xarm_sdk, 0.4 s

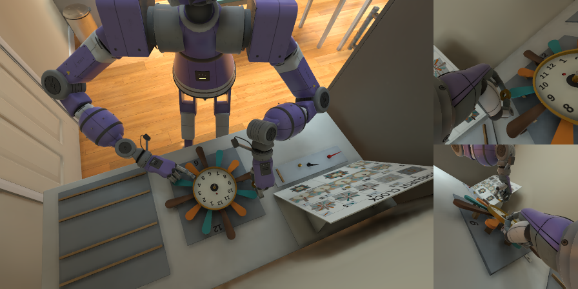R 356 -85 18, 22 48 -85, 35 77 52, 0, tips 33 78 95, 29 110 121, 5 40 64, -10 37 58. L 401 193 70, 0 0 -100, -98 -22 0, 13, tips 17 -27 107, 18 -65 108, 7 -45 63, -10 -43 56. Base. Camera 625 34 785, -48 3 -88, 0 100 3
right.set_servo_cartesian([355.8, -84.8, 18.2, 148.4, -0.2, 155.5])
right.set_gripper_position(0)
right.move_thumb(32.9, 78.0, 94.8)
right.move_index(28.7, 109.6, 121.1)
right.move_middle(5.5, 40.0, 64.3)
right.move_ring(-9.7, 37.2, 58.2)
left.set_servo_cartesian([401.5, 193.5, 70.3, -179.9, 0.1, -77.2])
left.set_gripper_position(115)
left.move_thumb(17.2, -26.9, 106.9)
left.move_index(17.9, -64.8, 107.6)
left.move_middle(6.7, -45.1, 63.4)
left.move_ring(-10.0, -42.6, 56.4)
base.move(0.0, 0.0, 0.0)

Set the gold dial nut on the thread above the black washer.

right.set_servo_cartesian([356.7, -81.9, 12.7, 150.1, 0.0, 155.2])
right.move_thumb(32.5, 77.8, 94.6)
right.move_index(30.0, 114.9, 120.3)
right.move_middle(5.5, 40.0, 64.2)
right.move_ring(-9.8, 37.2, 58.2)
left.set_servo_cartesian([404.6, 92.9, 77.7, -179.9, 0.1, -64.9])
left.set_gripper_position(0)
left.move_thumb(17.1, -29.8, 105.2)
left.move_index(18.8, -59.1, 105.1)
left.move_middle(6.7, -45.1, 63.3)
left.move_ring(-10.0, -42.7, 56.3)
